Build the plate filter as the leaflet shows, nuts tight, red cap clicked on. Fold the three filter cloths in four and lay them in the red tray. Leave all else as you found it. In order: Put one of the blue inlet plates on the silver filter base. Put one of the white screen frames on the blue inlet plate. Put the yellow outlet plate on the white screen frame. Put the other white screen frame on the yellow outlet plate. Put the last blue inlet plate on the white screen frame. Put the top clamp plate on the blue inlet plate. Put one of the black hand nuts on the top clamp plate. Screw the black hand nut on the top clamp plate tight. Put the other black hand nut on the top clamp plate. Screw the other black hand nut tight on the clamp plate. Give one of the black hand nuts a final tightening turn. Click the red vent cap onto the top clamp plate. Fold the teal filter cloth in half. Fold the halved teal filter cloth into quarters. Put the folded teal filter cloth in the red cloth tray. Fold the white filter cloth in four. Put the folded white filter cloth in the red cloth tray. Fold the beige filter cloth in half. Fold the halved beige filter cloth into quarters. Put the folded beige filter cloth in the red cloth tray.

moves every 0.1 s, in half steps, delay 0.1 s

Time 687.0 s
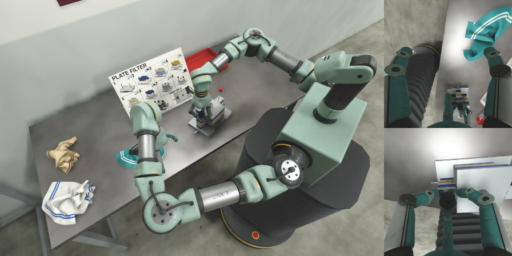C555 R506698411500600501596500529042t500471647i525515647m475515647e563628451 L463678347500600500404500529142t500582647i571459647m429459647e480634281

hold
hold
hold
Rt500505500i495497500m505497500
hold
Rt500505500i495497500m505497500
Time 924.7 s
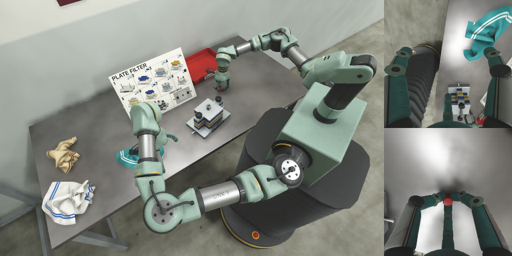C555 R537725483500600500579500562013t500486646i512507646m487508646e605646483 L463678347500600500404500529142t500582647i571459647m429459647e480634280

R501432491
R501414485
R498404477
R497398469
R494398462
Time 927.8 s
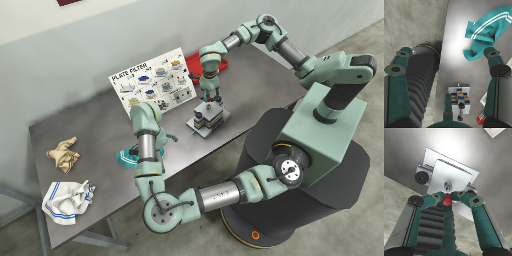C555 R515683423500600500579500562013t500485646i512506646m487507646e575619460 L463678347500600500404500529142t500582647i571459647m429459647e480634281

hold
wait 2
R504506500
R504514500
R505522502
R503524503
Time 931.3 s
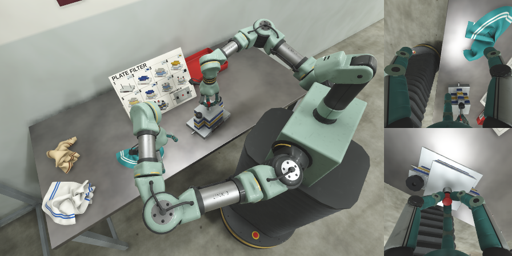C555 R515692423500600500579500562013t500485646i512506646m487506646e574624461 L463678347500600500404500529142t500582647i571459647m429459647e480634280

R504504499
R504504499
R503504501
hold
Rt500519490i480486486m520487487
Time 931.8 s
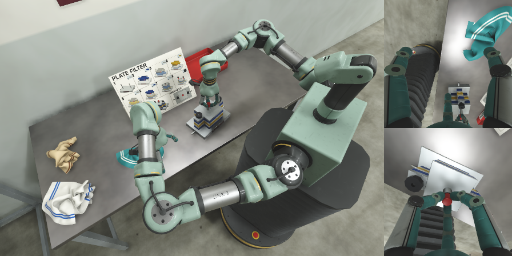C555 R515693423500600500579500562013t500485646i512506646m487506646e574625461 L463678347500600500404500529142t500582647i571459647m429459647e480634280

Rt500521488i478485483m523486484
Rt500523486i475484481m525484482
hold
hold
R503504501t500528481i469481472m532480473
R504508500t500530480i467480470m533480471
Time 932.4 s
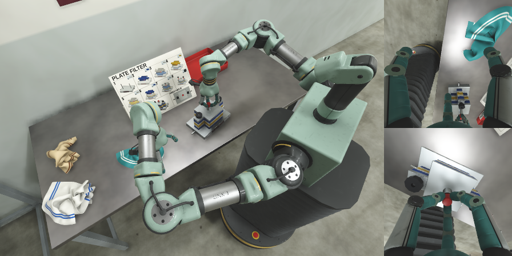C555 R515693423500600500579500562013t500485645i512506646m487506646e574625462 L463678347500600500404500529142t500582647i571459647m429459647e480634281

R504510500m534479470
R504512500
R504512500
hold
R503512501
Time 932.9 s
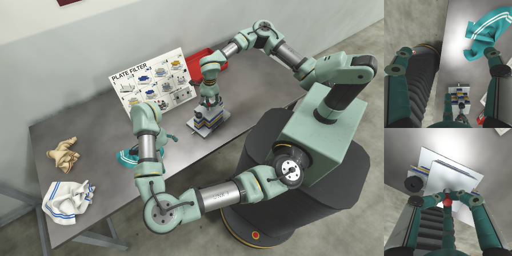C555 R515693423500600500579500562012t500486645i512503645m487506645e574626462 L463678347500600500404500529142t500582647i571459647m429459647e480634281

R503514501i466484471
hold
hold
hold
hold
Rt500528481i465483469m535481469
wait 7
R504512500
R504508500
R504506500
R504504500
R504502500
R504500500
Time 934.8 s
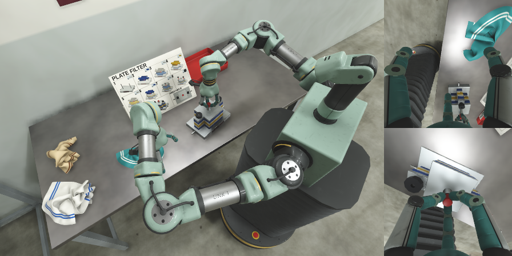C555 R515694423500600500579500562012t500486645i512504645m487507645e574626462 L463678347500600500404500529142t500582647i571459647m429459647e480634281

hold
hold
R504498500
R504496500
hold
R503494501
hold
hold
Rm534479470
hold
R504494500
hold
hold
R504498500
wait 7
Rt500527483i466484472m533480472
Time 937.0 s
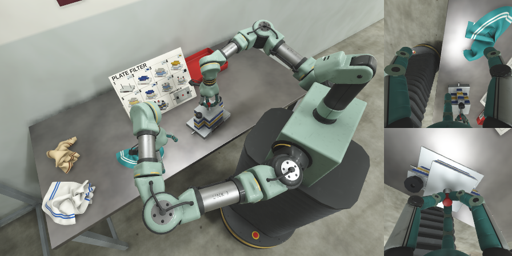C555 R515693423500600500579500562012t500486645i512503645m487507645e574625462 L463678347500600500404500529142t500582647i571459647m429459647e480634280

Rt500514493i482492489m518489489
Rt500499500i499500500m501500500
Rt500498500i501501500m499501500
Rt500498500i502501500m498501500
Rt500497499i502501499m497502499
Rt500491500i509506500m492505500
Rt500482501i515511501m487508501
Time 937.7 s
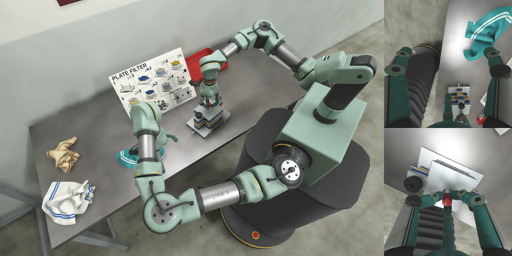C555 R515693423500600500579500562022t500480645i516506645m483509645e574625462 L463678347500600500404500529142t500582647i571459647m429459647e480634281

Rt500487501i513510501m489507501
Rt500493501i508507501
hold
R502484499
R503464501501504502500
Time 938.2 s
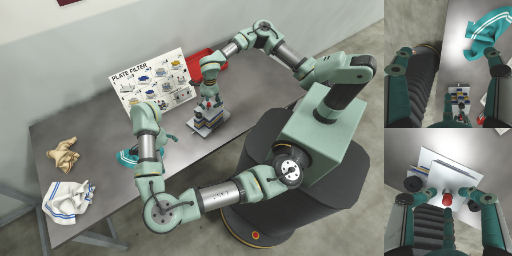C555 R515693423500600500579500562050t500467647i528516646m472516646e574625462 L463678347500600500404500529142t500582647i571459647m429459647e480634281

R503446501
R504438500499506503500
R504448499498506501500
R504466499
hold
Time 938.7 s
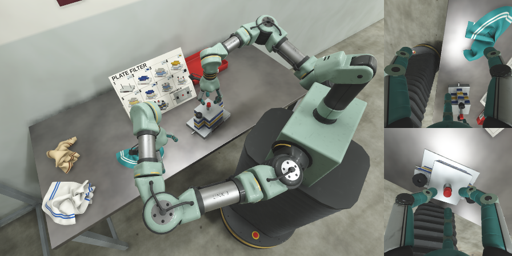C555 R515685423499600500581501559050t500467647i529516646m472516646e575620461 L463678347500600500404500529142t500582647i571459647m429459647e480634280

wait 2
Rt500499500i501501500m499501500
R507494502500504500500t500491500i508505500m492505500 L506496504
R511492502500510500500t500482500i515509500m485509500 L510496509
R519486504500520500500t500476500i521512500m479512500 L515496516
R523482504500528500500t500474500i524514500m476514500 L517498521
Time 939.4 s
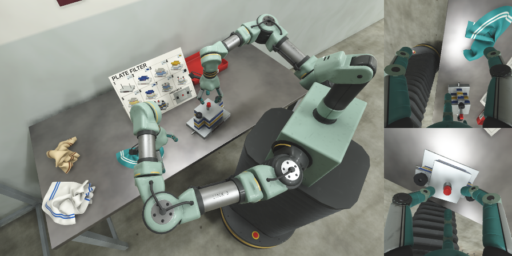C555 R516683423500600500582500557072t500455647i538522647m462522647e576619461 L463678348500600500404500529142t500582647i571459647m429459647e480634281

R527478505500534500500t500472500i524514500m475514500 L521498526
R532476505500538500500t500478500i522513499m477513499 L522496530500498500500
R534476504500542500500i515509499m485508499 L523496532
R534476506500544500500t500492499 L523496532
R534480506500544500500t500495499 L523498532
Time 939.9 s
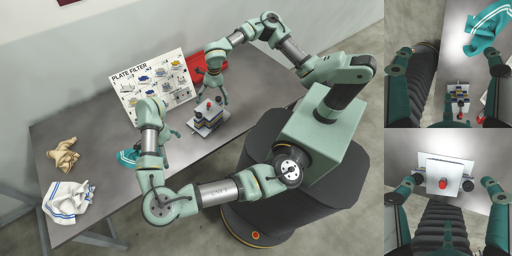C555 R520680424500600500592500538142t500422647i569540647m431540646e580617463 L466678353500600500404500528142t500582647i571459647m429459647e479633285

R534486506500544500500t500498499 L525498531
R534492506500542500500 L525498531
R533494507500542500500t500501500 L525496531
R533496507500542500500 L523496532500498500500
R533498507500542500500 L523496532
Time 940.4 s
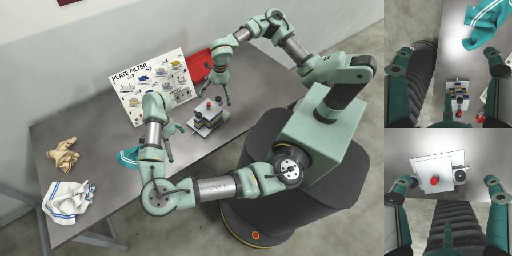C555 R526677425499600500600500510142t500418646i571541646m429541646e584616466 L470678359500600500404500528142t500582647i571459647m429459647e477633290

R533498507500542500500 L523498532
R533498509500544500500 L523498532
R533498509500544500500 L524498534
R533498509500544500500 L523496532
R533498509500542500500 L525496531500498500500
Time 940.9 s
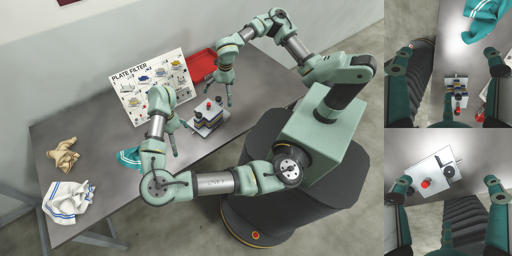C555 R533677427500600501597501478142t500418646i571541646m429541646e589618470 L475678366500600500404500527142t500582647i571459647m429459647e476633297

R533498507500542500500 L525496531
R533498509500542500500 L525498531
R533498509500542500500 L524498534
R533498509500544500500 L523498532
R533498509500544500500 L523496532
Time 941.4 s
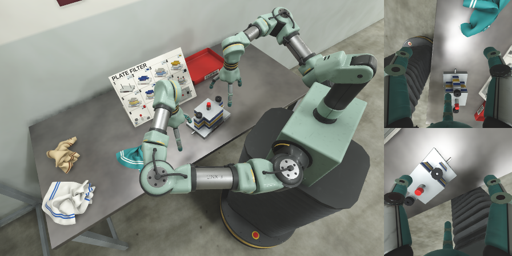C555 R538677429500600501588501453142t500418646i571541646m429541646e593618472 L478678371500600500403500526142t500582647i571459647m429459647e475633302

R531498509500544500500 L523496532500498500500
R531498509500542500500 L523496532
R531498509500542500500 L523498532
R531498509500542500500 L523498532
R531498509500542500500 L523498532
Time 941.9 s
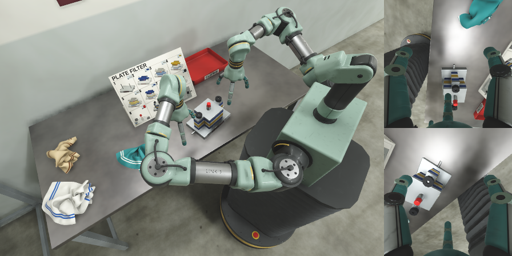C555 R544677431500600501569501428142t500418646i571541646m429541646e599620476 L483678378500600500403500525142t500582647i571459647m429459647e475633311

R531498509500542500500 L525498531501498502500
R531498509500542500500 L525498531
R531498509500544500500 L525498531
R531498509500544500500 L523496532
R530498510500542500500 L522496530
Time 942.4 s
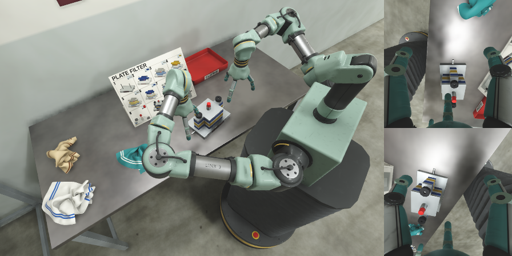C555 R550677433500600501545501411142t500418646i571541646m429541646e604622478 L487678385500600500403500524142t500582647i571459647m429459647e475633317

R527498509500538500500 L519496527
R523498509500534500500 L517498523
R519496506500526500500 L513498518500498500500
R515496505500520500500 L511498513
hold
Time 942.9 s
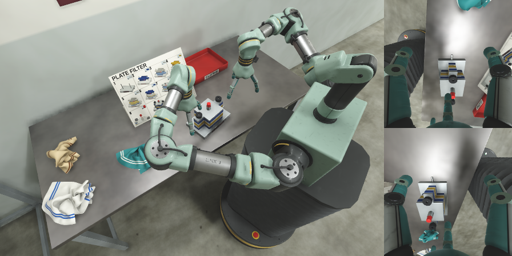C555 R554677435500600501524501403142t500418646i571541646m429541646e607623480 L490678389500600500403500524142t500582647i571459647m429459647e476632322

R506498500 L505498502
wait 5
R501498497
L501498497
hold
hold
